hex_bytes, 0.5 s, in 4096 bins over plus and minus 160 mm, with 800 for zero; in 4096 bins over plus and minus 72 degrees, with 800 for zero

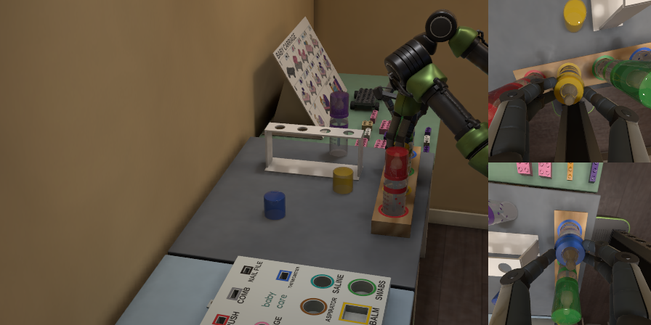R 381 678 1597, 0 100 -1, 99 0 -12, 36, tips 0 -27 145, 12 26 146, -12 26 146. L 329 680 1410, -12 99 6, 54 1 84, 36, tips 0 27 145, 12 -27 146, -12 -26 146. Base. Camera 831, -2 45 89, 100 5 0

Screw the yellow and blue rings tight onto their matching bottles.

7FC8057F7808815319D5180080080080080080080080080081B7F877F8607F049BD4F800800800800800800800800800800800800
